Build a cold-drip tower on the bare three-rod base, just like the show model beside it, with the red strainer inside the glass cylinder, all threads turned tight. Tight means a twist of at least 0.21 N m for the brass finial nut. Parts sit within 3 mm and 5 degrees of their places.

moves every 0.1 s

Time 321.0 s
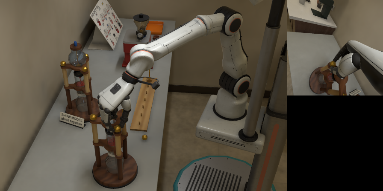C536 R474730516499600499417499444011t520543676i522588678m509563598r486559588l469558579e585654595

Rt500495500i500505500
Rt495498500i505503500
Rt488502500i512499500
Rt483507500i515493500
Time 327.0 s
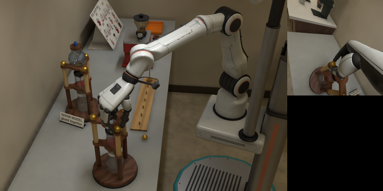C536 R474730516499600499417499444015t521540676i523591678m510563599r486559588l469558579e585654595

Rt489501500i510500500
Rt484506500i515494500
Rt485509500i514491500
Rt493509500i507491500
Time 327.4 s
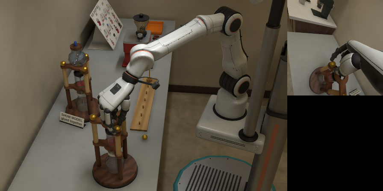C536 R474730516499600500417499444006t502547677i540584678m509563599r486559588l469558579e585654595

Rt501510499i499491498
Rt508511498i494489497
Rt509510499i494488497
Rt509504500i495491498
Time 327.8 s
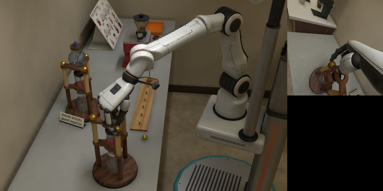C536 R474730516499600499417499444000t505554676i538581679m509563599r486559588l469558579e585655595

Rt509504500i494492497
Rt510504499i493492496
Rt511504498i493492496
Rt512505498i493492496
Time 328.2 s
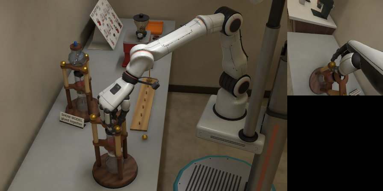C536 R474730516499600499417499444004t510549676i532585679m509563599r486559588l469558579e585654595

Rt512507497i493491496
Rt512508497i494490496
Rt510510497i495490497
hold
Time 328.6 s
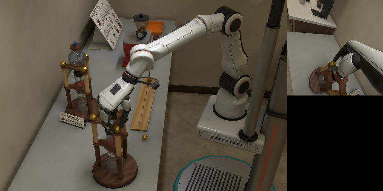C536 R474730516499600499417499444009t520545676i523587678m509563599r486559588l469558579e585654595

Rt501497500i498502500
Rt500494500i499505500
Rt498495500i502504500
Rt492499500i508502500
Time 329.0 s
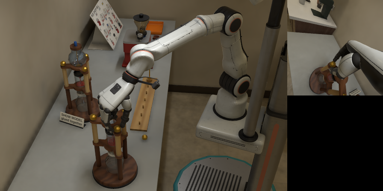C536 R474730516499600499417499444016t519540676i524591678m510563599r486559588l469558579e585654595

Rt486504500i514497500
Rt484509500i515492500
Rt489509500i510491500
Rt498509499i502491499
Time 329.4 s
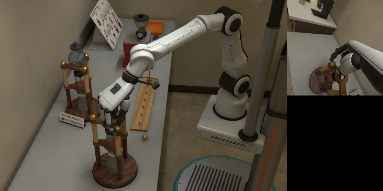C536 R474730516499600500417499444003t502549677i541583678m509563599r486559588l469558579e585654595

Rt506510499i496490498
Rt509511499i493489497
Rt509505500i495492498
Ri495493497
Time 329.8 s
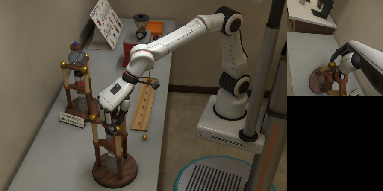C536 R474730516499600499417499444000t506553676i537581679m509563599r486559588l469558579e585654595

Rt510504499i495493497
Rt510504498i493493496
Rt511505497i493492496
Rt512506497i493492496
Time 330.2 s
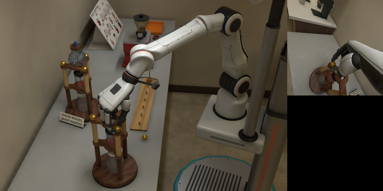C536 R474730516499600499417499444004t510548676i532585678m509563599r486559588l469558579e585654595

Rt512508497i494491496
Rt511509498i495490497
Rt509510497i497490497
Rt503498500i497501500
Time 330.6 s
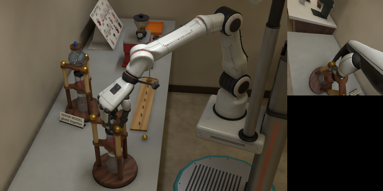C536 R474730516499600500417499444009t520545676i523587678m509563599r486559588l469558579e585654595

Rt501495500i499504500
Rt500495500i500505500
Rt495498500i505503500
Rt488502500i512499500
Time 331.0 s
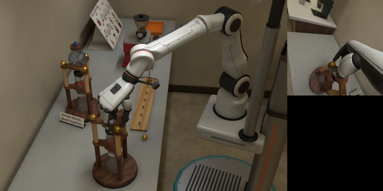C536 R474730516499600500417499444016t517540676i526591678m509563599r486559588l469558579e585654595

Rt484507500i516494500
Rt486509500i513491500
Rt495509499i505491499
Rt503510499i497490498
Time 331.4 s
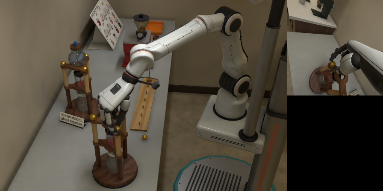C536 R474730516499600500417499444003t502549676i541583678m509563599r486559588l469558579e585654595

Rt509511499i494489497
Rt509506500i494491498
Rt509505500
Rt509504499i494492497
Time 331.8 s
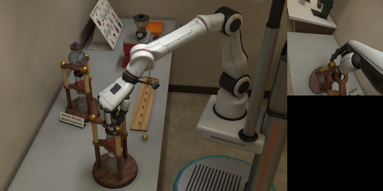C536 R474730516499600499417499444000t506552676i537582679m509563599r486559588l469558579e585654595

Rt510504498i494492496
Rt511505498i493492496
Rt512506498i493492496
Rt512507498i493491497
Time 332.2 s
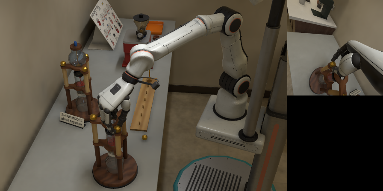C536 R474730516499600499417499444007t513547676i530586679m509563599r486559588l469558579e585654595

Rt511509497i493490496
R501499501t509510497
Rt503499500i496500500
Rt501497500i499503500
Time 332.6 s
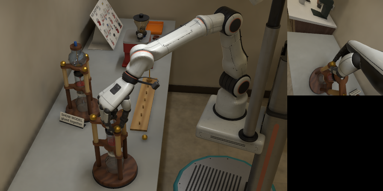C536 R474730516499600499417499444011t520544677i522588678m510563599r486559588l469558579e585654595

Rt501495500i500505500
Rt498497499i503503499
Rt491500500i509501500
Rt484505500i514496500
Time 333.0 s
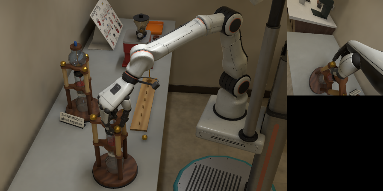C536 R474730516499600500417499444015t514541676i529591678m509563599r486559588l469558579e585655595

Rt484509500i515492500
Rt491509500i509491500
Rt500509499i501491499
Rt507510499i495489498
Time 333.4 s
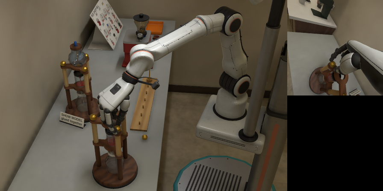C536 R474730516499600500417499444000t504552676i540581678m509563599r486559588l469558579e585655595

Rt509510499i493489497
Rt508505500i494492498
Rt509504499i495493497
Rt510504499i495493497
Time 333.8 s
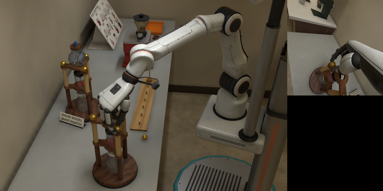C536 R474730516499600499417499444000t507551676i536582679m509563599r486559588l469558579e585655595

Rt511505498i494493496
Rt511505498i493493496
Rt512506497i493492496
Rt512508498i493491497
